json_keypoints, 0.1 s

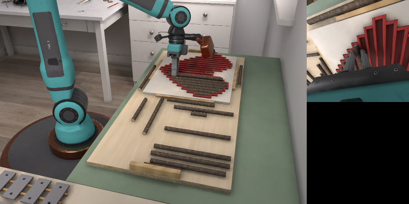R 518 -29 48, -7 -19 -98, 34 92 -20, 18. Camera 372 -1155 603, 4 85 -52, 100 -6 -2
{"arm": {"points": [526.3, -6.3, 165.8, 511.8, -46.7, 52.1, 524.8, -11.3, 44.4]}}

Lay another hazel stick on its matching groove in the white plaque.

{"arm": {"points": [526.2, -6.8, 171.8, 510.2, -51.0, 58.9, 526.2, -7.4, 49.5]}}
